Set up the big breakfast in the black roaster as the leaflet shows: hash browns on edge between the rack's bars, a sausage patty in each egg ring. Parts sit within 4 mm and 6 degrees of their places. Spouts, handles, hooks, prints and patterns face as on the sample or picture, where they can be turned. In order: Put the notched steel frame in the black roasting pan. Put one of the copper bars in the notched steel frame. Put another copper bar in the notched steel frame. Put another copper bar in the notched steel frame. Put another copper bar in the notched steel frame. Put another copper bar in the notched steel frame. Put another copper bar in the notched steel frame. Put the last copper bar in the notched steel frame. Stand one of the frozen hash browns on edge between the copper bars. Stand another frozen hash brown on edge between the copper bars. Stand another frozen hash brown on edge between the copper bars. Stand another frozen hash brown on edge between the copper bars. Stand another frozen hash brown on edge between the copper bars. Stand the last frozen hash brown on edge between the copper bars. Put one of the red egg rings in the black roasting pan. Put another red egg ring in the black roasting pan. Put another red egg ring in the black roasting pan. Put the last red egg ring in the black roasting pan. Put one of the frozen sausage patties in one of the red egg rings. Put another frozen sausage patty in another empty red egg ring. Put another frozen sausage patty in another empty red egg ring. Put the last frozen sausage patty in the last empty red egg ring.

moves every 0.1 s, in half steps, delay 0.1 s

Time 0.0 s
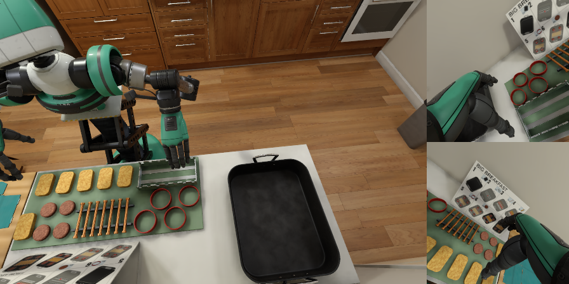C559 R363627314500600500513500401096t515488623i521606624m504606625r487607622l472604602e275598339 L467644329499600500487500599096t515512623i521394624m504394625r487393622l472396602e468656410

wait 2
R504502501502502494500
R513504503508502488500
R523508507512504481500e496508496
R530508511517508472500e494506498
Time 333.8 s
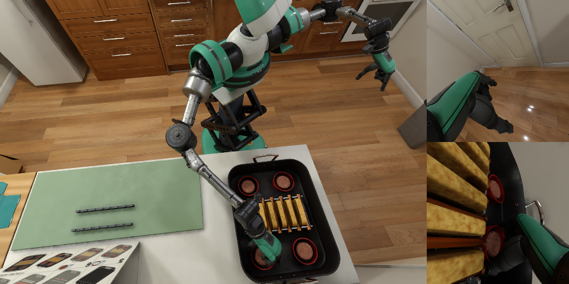C559 R542704257485590459592497460065t515492624i515601625m506543573r490540565l478540557e469655346 L668662422500600500425500566063t515507624i515400626m506457574r490459566l479461559e638634521

hold
Rl501499502
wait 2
R500486500
R500474500t500502500i500498500e496484496
R499460507501500499500t500506501i500496501m500500499r500500499l500500499
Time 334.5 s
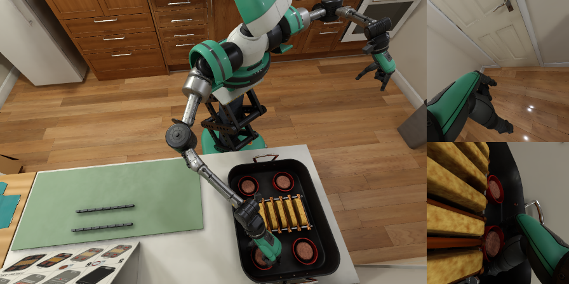C559 R542702257485590459592497460065t515492624i515601625m506543574r491540566l479539560e469655346 L668662422500600500425500566063t515507624i515400626m506457574r490459566l479461559e638635521

R496454520501502499500t500501500i500499500m500500501r499500500l499500500
R493442542504508496500m500500501l500500501
R488438559509516492500l500500501
R486436573515524489500
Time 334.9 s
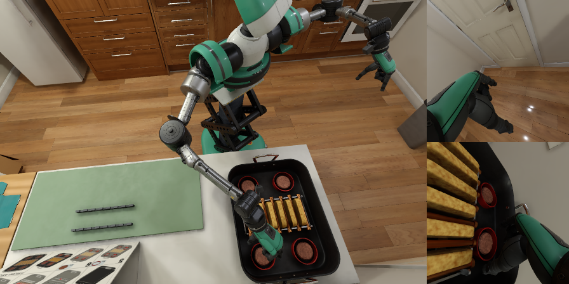C559 R541693263486591461590496457061t515495624i515599625m506543575r490540566l478539560e465651347 L668662422500600500425500566063t515507624i515400626m506457574r490459566l479461559e638635521

R485436580518530486500
R484436585519532485500
R482438586520532486500
R482440586520532486500
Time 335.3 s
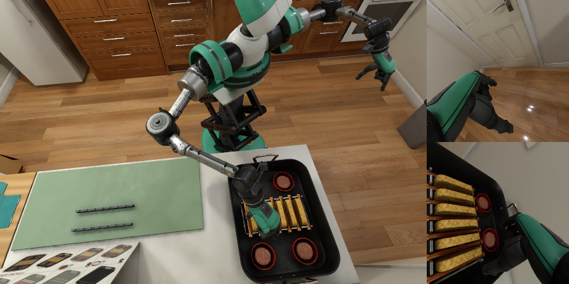C559 R538680279489596474580493440062t515494624i515599625m506543575r490540566l478539560e454645350 L668662422500600500425500566063t515507624i515400626m506457574r490459566l479461559e638635521

R482442586520534486500
R482442586520534486500
R482442586520532486500
R483446579518528486500
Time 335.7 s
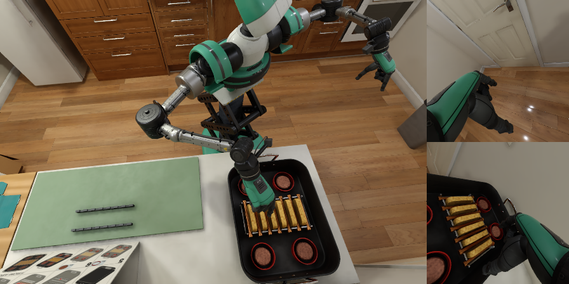C559 R535669297494599489563495423062t515494624i515599625m506543575r490540566l478539560e447640355 L668662422500600500425500566063t515507624i515400626m506457574r490459566l479461559e638635521

R486454567516526488500
R490466550514520491500
R494476534510512495500
R497488516505506497500
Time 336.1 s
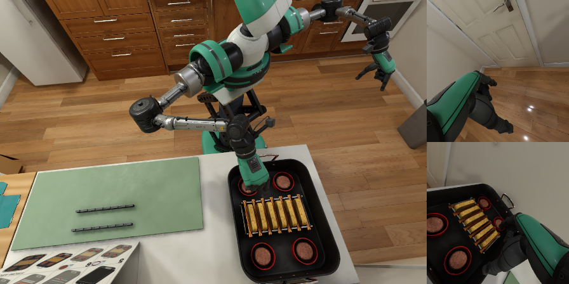C559 R532661310501600499550498413062t515494624i515599625m506543575r490540566l478539560e442637358 L667662422500600500425500566063t515507624i515400626m506457574r490459566l479461559e638635521

hold
R500500500
hold
hold
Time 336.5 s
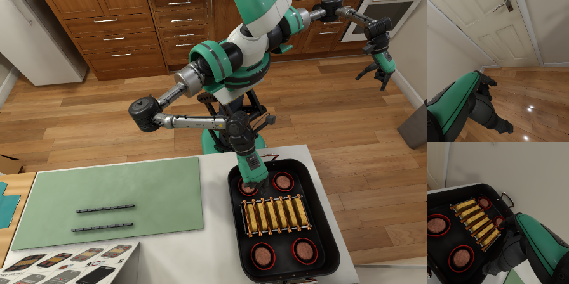C559 R532660311502600500548499412062t515494624i515599625m506543575r490540566l478539560e441636359 L667662422500600500425500566063t515507624i515400626m506457574r490459566l479461559e638635521

hold
hold
hold
hold
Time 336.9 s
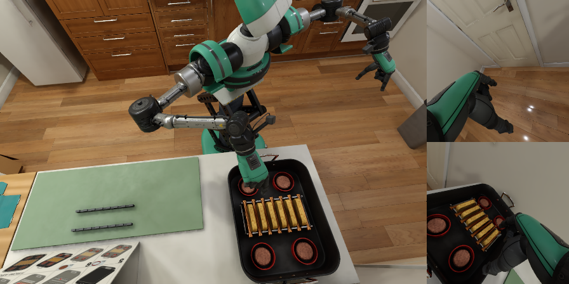C559 R532660311502600500548499413062t515494624i515599625m506543575r490540566l478539560e441636359 L668662422500600500425500566063t515507624i515400626m506457574r490459566l479461559e638635521

hold
